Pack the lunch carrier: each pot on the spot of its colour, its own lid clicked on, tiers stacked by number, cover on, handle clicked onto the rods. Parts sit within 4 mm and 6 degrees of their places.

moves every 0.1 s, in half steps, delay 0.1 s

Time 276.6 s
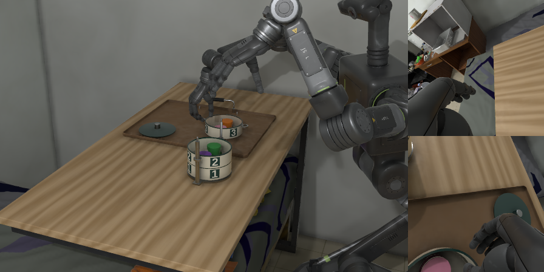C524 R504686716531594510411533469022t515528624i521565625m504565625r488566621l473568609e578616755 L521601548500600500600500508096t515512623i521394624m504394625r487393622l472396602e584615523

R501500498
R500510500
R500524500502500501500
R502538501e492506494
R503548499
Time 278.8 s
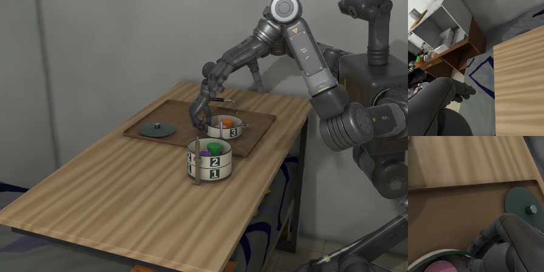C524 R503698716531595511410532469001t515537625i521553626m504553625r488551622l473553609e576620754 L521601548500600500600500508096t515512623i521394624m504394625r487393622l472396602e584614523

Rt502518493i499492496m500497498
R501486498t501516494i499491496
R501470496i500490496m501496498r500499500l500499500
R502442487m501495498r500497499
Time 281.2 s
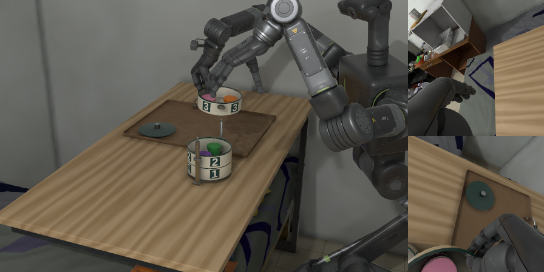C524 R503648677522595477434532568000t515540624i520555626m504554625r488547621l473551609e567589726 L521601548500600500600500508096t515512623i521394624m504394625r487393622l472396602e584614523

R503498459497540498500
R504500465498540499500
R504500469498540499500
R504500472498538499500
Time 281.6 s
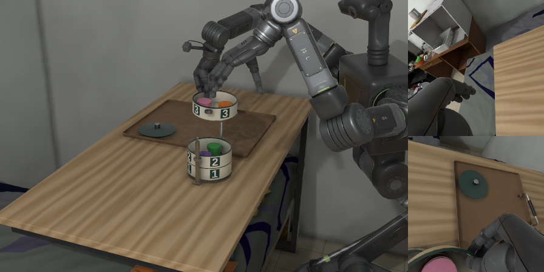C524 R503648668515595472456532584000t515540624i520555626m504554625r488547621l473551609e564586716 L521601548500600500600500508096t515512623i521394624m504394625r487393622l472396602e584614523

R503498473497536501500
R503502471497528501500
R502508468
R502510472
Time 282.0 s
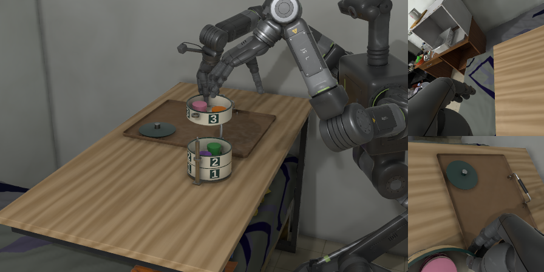C524 R503649661507595469477532592000t515540624i520555626m504554625r488547621l473551609e561587709 L521601548500600500600500508096t515512623i521394624m504394625r487393622l472396602e584614523

R503504485
hold
hold
R502494504
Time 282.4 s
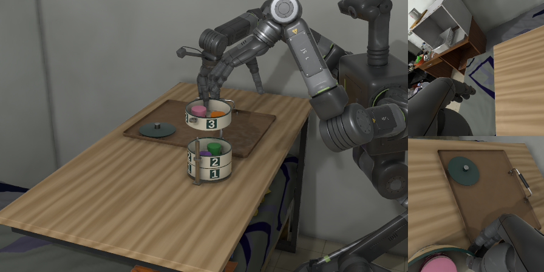C524 R503651657507595469479532592000t515540624i520555626m504554625r488547621l473551609e560588706 L521601547500600500600500508096t515512623i521394624m504394625r487393622l472396602e584614523

R501494503497500501500
Rt499514495
R502496504
R501496506
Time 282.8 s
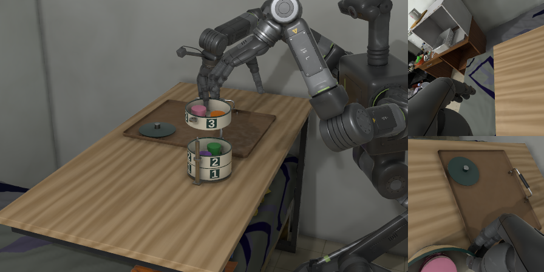C524 R503651657507595468479532592000t515540624i520555626m504554625r488547621l473551609e560588706 L521601548500600500600500508096t515512623i521394624m504394625r487393622l472396602e584614523

hold
hold
hold
R503500502494498498500
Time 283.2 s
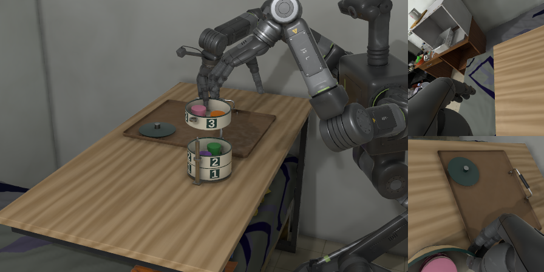C524 R503651658507595468479532592000t515540624i520555626m504554625r488547621l473551609e560588706 L521601548500600500600500508096t515512623i521394624m504394625r487393622l472396602e584614523

R503508502491494499500
R502516501489488498500e498508513
R502524501488486499500
R502538501491492499500
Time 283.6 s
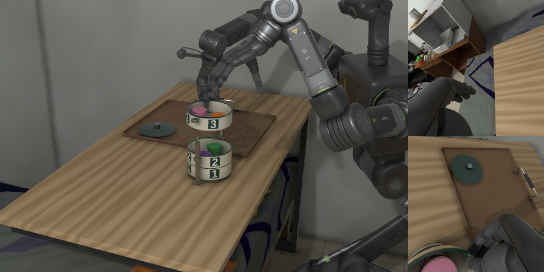C524 R503653657509593465475536590000t515540624i520555626m504554625r488547621l473551609e560589708 L521601547500600500600500508096t515512623i521394624m504394625r487393622l472396602e584614523

R502550501
R501548503
R502536501
R503518502
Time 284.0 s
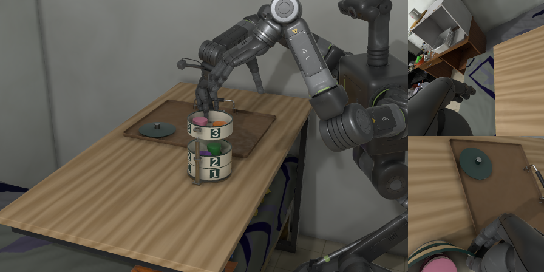C524 R503662657511592463472539588000t515540624i520555626m504554625r488547621l473551609e558593709 L521601548500600500600500508096t515512623i521394624m504394625r487393622l472396602e584614523

hold
R502496504t500513495m501493496
hold
hold
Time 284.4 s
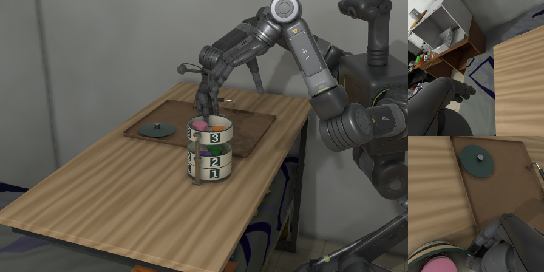C524 R503665657511592463472538588000t515540624i520555626m504554625r488547621l473551609e557594710 L521601548500600500600500508096t515512623i521394624m504394625r487393622l472396602e584614523

hold
hold
hold
R503494502
hold
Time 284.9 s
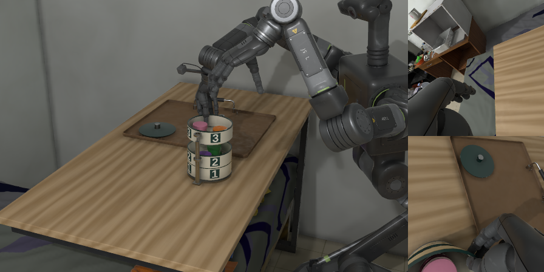C524 R503665657511592463473538588000t515539624i520554625m504554624r488547621l473551609e557594710 L521601548500600500600500508096t515512623i521394624m504394625r487393622l472396602e584614523

R503496502
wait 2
R503498502497500498500
R501502503
R501506503497500498500
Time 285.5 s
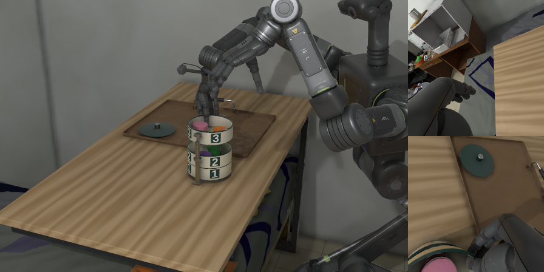C524 R503666657511592463473539588000t515539624i520554625m504554624r488547621l473551609e557594710 L521601547500600500600500508096t515512623i521394624m504394625r487393622l472396602e584614523

R501506503
R503508502
R503508502
R502508504
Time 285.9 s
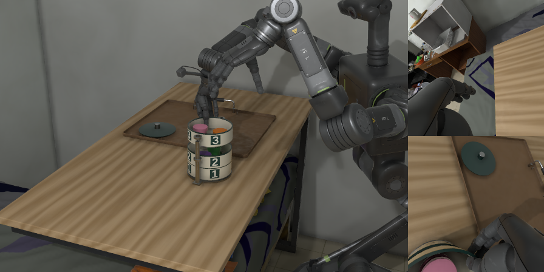C524 R503668657512592463473539588000t515539624i520554625m504554624r488547621l473551609e557596710 L521601548500600500600500508096t515512623i521394624m504394625r487393622l472396602e584614523

R501506503
R501508503
R502508501
R503508502e499498494
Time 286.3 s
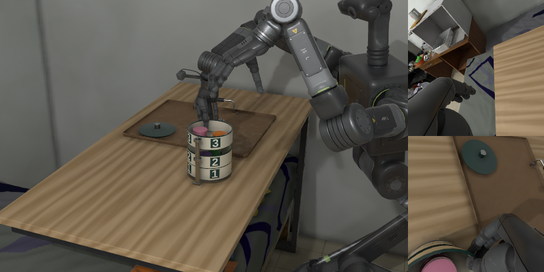C524 R503671657512592463473539588000t515539624i520554625m504554624r488547621l473551609e556597710 L521601548500600500600500508096t515512623i521394624m504394625r487393622l472396602e584614523

R503506502e499498494
R502506501e498502496
R502506501e496508499
R502508504e495512504
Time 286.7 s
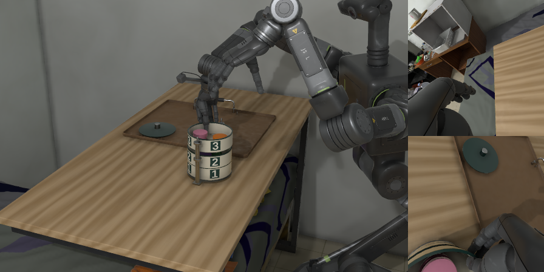C524 R503673657512592463473539588000t515539624i520554625m504554624r488547621l473551609e556597709 L521601547500600500600500508096t515512623i521394624m504394625r487393622l472396602e584614523

R502508504e495512504
R502508504
R502506501
R503504502
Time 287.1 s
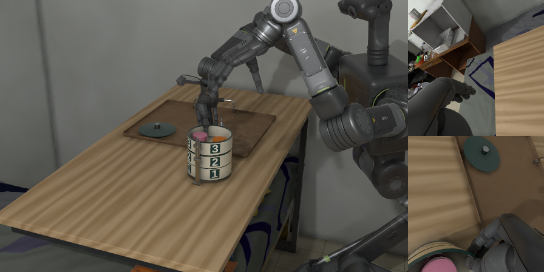C524 R503675657512592463473539588000t515539624i520554625m504554624r488547621l473551609e555598709 L521601548500600500600500508096t515512623i521394624m504394625r487393622l472396602e584614523

R503500502
R502496501
hold
hold
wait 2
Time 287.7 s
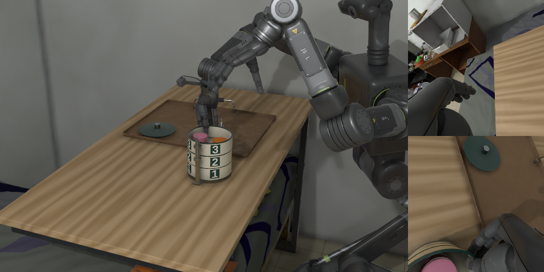C524 R503676657512592463473539588000t515539624i520554625m504553624r488547621l473551609e555599709 L521601547500600500600500508096t515512623i521394624m504394625r487393622l472396602e584614523

hold
R503498502t500508498i500494498m500496498
Rt500501500i500499500m500499500
Rt500499500i500501500m500501500r500501500l500501500
Rt500499500i500501500m500502500r500502500l500502500
R503498502500500500500t500499500i500502500m500503500r500503500l500503500
Rt500498500i500503500m500503500r500503500l500503500
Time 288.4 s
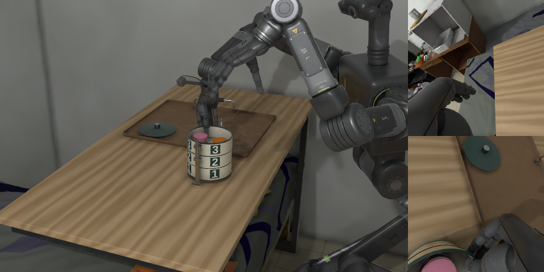C524 R503676657512592462473540588003t515537625i520556626m504554624r488548621l473552609e555599710 L521601548500600500600500508096t515512623i521394624m504394625r487393622l472396602e584614523

Rt500493499i500509499m500508500r500511500l500509500
R501498503t500490500i500511500m500510501r500517501l499512500
Rt500492500i500508500r500513501l498513500
Rm500505501r500508500l500509500
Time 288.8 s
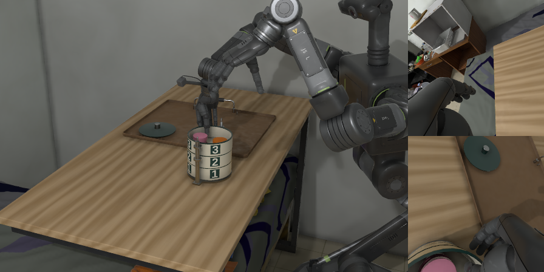C524 R503676657512592462473539588021t515529624i520566625m504564625r488563621l472563609e555599710 L521601547500600500600500508096t515512623i521394624m504394625r487393622l472396602e584614523

Rm500502500r500503500
Rr500502500
R502492501i501500500
R501476503
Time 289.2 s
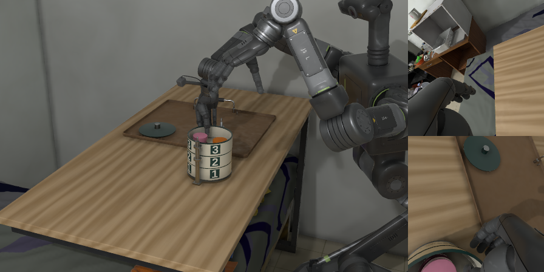C524 R503676657512592462473539588026t515526624i520567625m504567625r488568622l473570609e555599710 L521601548500600500600500508096t515512623i521394624m504394625r487393622l472396602e584614523

R495454511
R483434529
R469428549503494502500
R453440570513482506500
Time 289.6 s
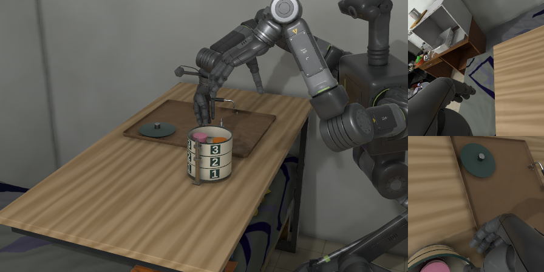C524 R500666661512592463473539588026t515526625i521567625m504567625r488568622l473570609e557596711 L521601547500600500600500508096t515512623i521394624m504394625r487393622l472396602e584614523

R442462584519472511500e506490506
R436482589521470512500e499506512
R434496591519472511500e496524521
R438510593518474509500
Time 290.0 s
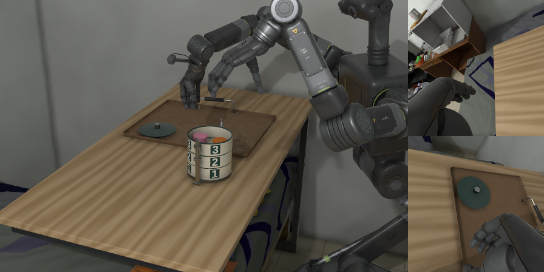C524 R488660677512596476455526585026t515526625i521567625m504567625r488568622l473570609e558595714 L521601547500600500600500508096t515512623i521394624m504394625r487393622l472396602e584614523

R438520593516476508500
R438530589514476512500e494542527
R441540585513476513500e490550529
R444550583513478513500e495548526
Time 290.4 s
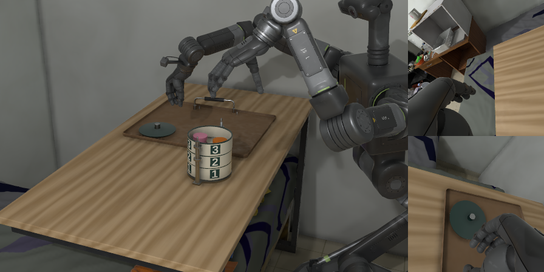C524 R477663694510599487441516579026t515526625i521567625m504567625r488568622l473570609e557602719 L521601548500600500600500508096t515512623i521394624m504394625r487393622l472396602e584614523

R446558581513478513500
R448562578513478513500
R450564575512478515500
R453562570512478515500e494562516
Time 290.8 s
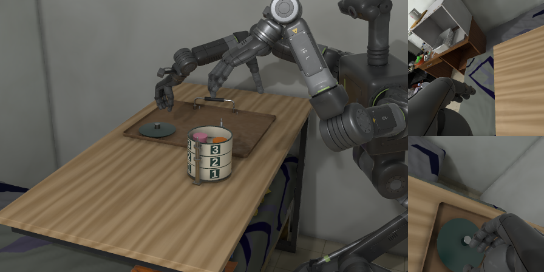C524 R464676712502600498427502569026t515526625i521567625m504567625r488568622l473570609e555611723 L521601548500600500600500508096t515512623i521394624m504394625r487393622l472396602e584614523

R459558562511480512500
R471548543
R482534527502496504500
hold
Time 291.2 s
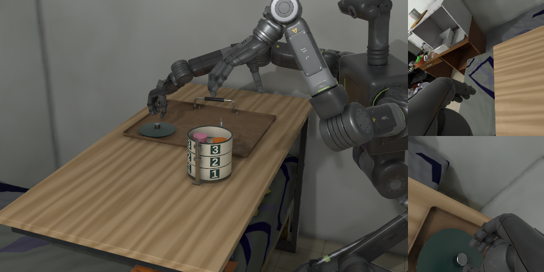C524 R456687724496600504420494560026t515526625i521567625m504567625r488568622l473570609e554622725 L521601548500600500600500508096t515512623i521394624m504394625r487393622l472396602e584614523

R499502502
hold
hold
hold
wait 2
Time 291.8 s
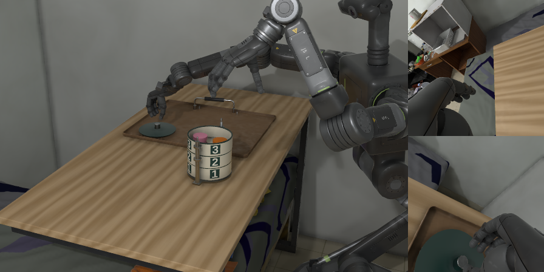C524 R455688724495600504420494560026t515526625i521567625m504567625r488568622l473570609e554624724 L521601548500600500600500508096t515512623i521394624m504394625r487393622l472396602e584614523

R502498497
hold
hold
hold
R502508501t500496500i500504500m500504500r500504500l500504500
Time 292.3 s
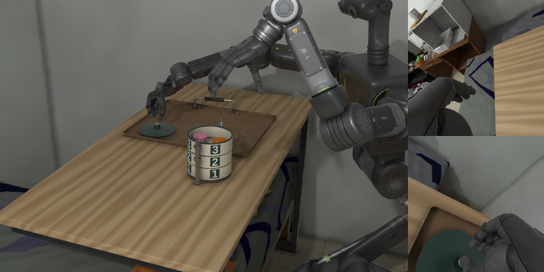C524 R455689724495600504420494560026t515526625i521567625m504567625r488568622l473570609e553624723 L521601548500600500600500508096t515512623i521394624m504394625r487393622l472396602e584614523

R502518501t500495500i500505500m500505500r500505500l500506500
R503532499
R503536499499500502500m500502500r500502500l500502500
R503534499
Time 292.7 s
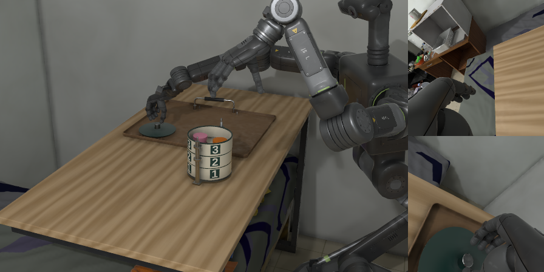C524 R455693724495600504420494560035t515522625i521572625m504572625r488573622l473575609e553626723 L521601548500600500600500508096t515512623i521394624m504394625r487393622l472396602e584614523

R502524501
R502512501
R504504501
R503498499
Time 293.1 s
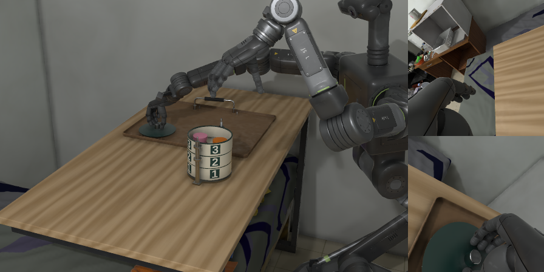C524 R455698724494600504420493560036t515521624i521572625m504572625r488573622l473575609e553630722 L521601548500600500600500508096t515512623i521394624m504394625r487393622l472396602e584614523

hold
hold
Rt500506500i500495500m500495500r500495500l500495500
hold
Rt500506500i500495500m500495500r500495500l500495500
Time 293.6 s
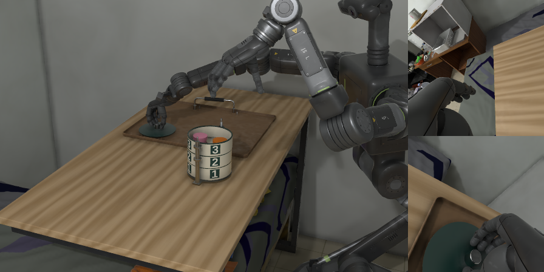C524 R455698724494600504420493560030t515524625i521569626m504570625r488570622l473572609e553630722 L521601548500600500600500508096t515512623i521394624m504394625r487393622l472396602e584614523

Rt500505500i500495500m500495500r500495500l500495500
Rt500504500i500495500m500495500r500495500l500495500
Rt500504500i500494500m500495500r500495500l500495500
Rt500505500i500494500m500495500r500495500l500495500
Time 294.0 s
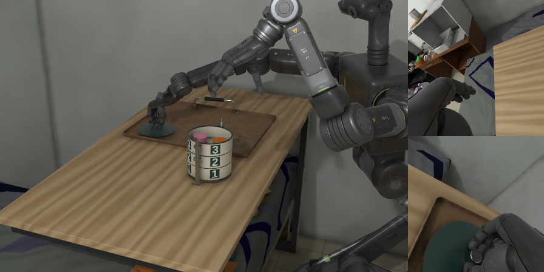C524 R455698724494600504420493560019t515530625i521563626m504564625r488564622l473566609e553630722 L521601548500600500600500508096t515512623i521394624m504394625r487393622l472396602e584614523

Rt500502500i500499500m500499500r500494500l500494500
Rt501507498i499497499m500499499
Rt501513495i499495497m500498498
Rt501515495i499493497m500496498
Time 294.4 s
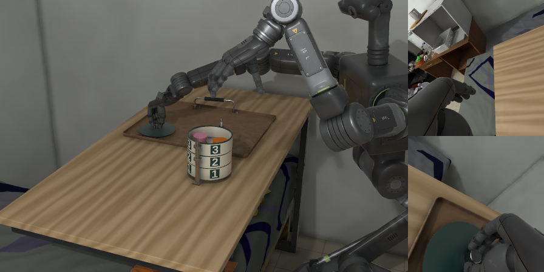C524 R455698724494600504420493560016t515531625i521562626m504563626r488558622l473560609e553630722 L521601548500600500600500508096t515512623i521394624m504394625r487393622l472396602e584614523

Rt501511497
R505486496t501509498r500499500l500499500
R508470491i500493499
R517446478e506460513
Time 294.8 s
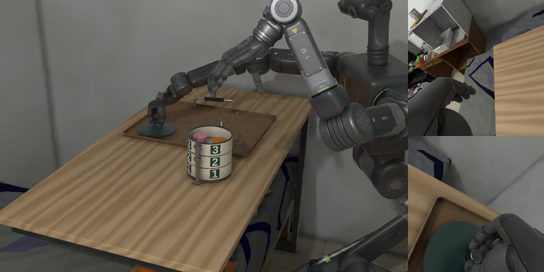C524 R455697723495600504420493560016t515532624i521562625m504563625r488557622l473559609e553630722 L521601548500600500600500508096t515512623i521394624m504394625r487393622l472396602e584614523

R529426457e511442517
R539414437t501511497i499493498e514430514
R546414427500498500500t501513496
R549416422t501514496i499492497m501495499
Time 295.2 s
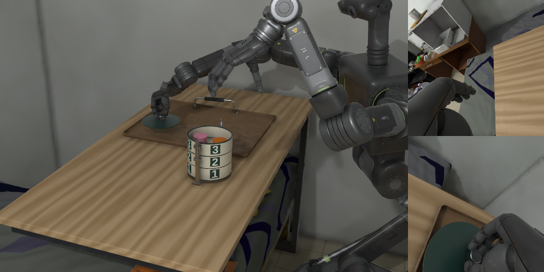C524 R461684714494600504420493560015t515532624i521562626m504563625r488556622l473559609e555619726 L521601548500600500600500508096t515512623i521394624m504394625r487393622l472396602e584614523

R551416421
R551420421
R550422418m500495498e506450480
R553428413e505452474
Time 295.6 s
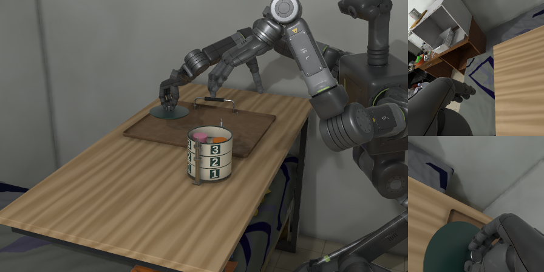C524 R470668699494600504420493560015t515532624i521562626m504563626r488556622l473559609e558608727 L521601548500600500600500508096t515512623i521394624m504394625r487393622l472396602e584614523

R556432410501498498500e504454469
R558442406e503460466
R558450402e501464460
R561462401498498499500e496468452
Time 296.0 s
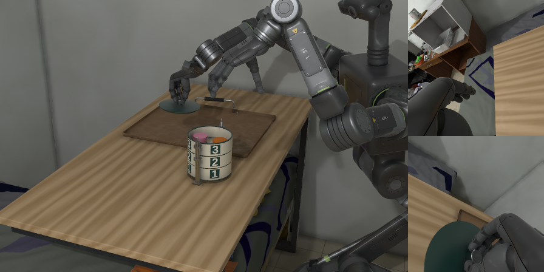C524 R481656680494600504420493559014t515532624i521561625m504563626r488556622l473559609e559598722 L521601548500600500600500508096t515512623i521394624m504394625r487393622l472396602e584614523

R562472400e496472449
R565486399e493480442
R563496398e491484434
R562502400500498500500t499513496i500493498m501494497
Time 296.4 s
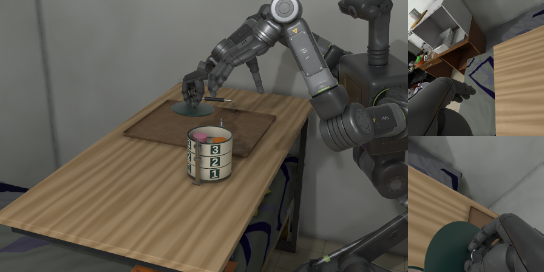C524 R494652660494600504419493558014t515532624i521561625m504563626r488556622l473559609e559592712 L521601548500600500600500508096t515512623i521394624m504394625r487393622l472396602e584614523

R560502403
R553508417
R538512443
R523510470
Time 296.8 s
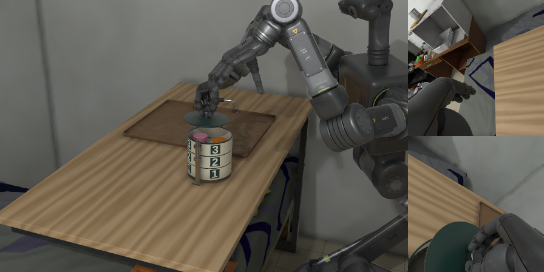C524 R504653643494600504419493558014t514533624i521560625m504564626r488556622l473559609e557591699 L521601547500600500600500508096t515512623i521394624m504394625r487393622l472396602e584614523

R511506488
hold
hold
hold
hold
